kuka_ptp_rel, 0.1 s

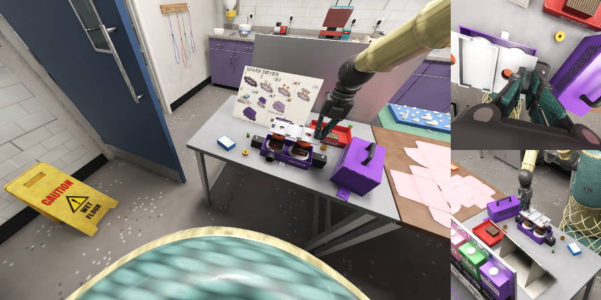R joints 158 13 3 114 -18 -46 26, 656 -275 973, -1 0 -100, -26 -97 0, 11. Torso joints 513. Base. Camera 129 14 1362, 68 13 -73, 18 -98 0

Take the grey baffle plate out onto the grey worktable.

PTP_REL {A1 0.36, A2 -0.24, A3 1.14, A4 -1.04, A5 0.21, A6 -1.65, A7 0.75}
GRIP(0.3)
